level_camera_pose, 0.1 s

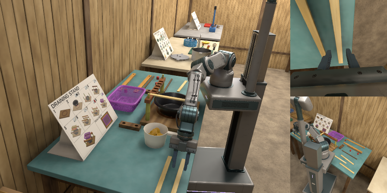R 175 708 819, -11 94 -32, 95 0 -33, 38. Base. Camera 771, 2 43 90, 100 -4 0
R544677455489594468595500467038 B500500500

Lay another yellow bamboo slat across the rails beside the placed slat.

R544685455489594468595500467038
